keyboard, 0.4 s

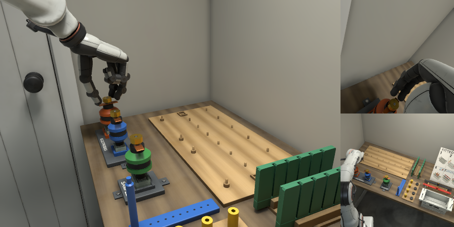R -198 243 755, -2 100 8, 65 -4 76, 37, tips 21 39 176, 34 96 178, 9 97 178, -14 58 87, -30 56 79. Camera 1228, -2 38 93, 100 5 0

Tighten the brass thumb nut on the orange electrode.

> d2 q15 x1 ring 0 -1 3 little -1 1 3
